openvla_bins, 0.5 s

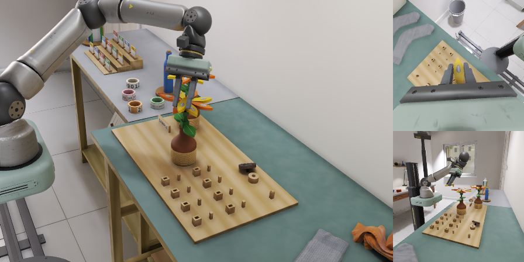R -38 -73 1164, -18 98 -3, -97 -17 19, 24. Base. Camera 816, 5 -85 -52

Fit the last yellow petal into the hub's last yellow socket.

114 103 149 120 187 167 0 128 128 128
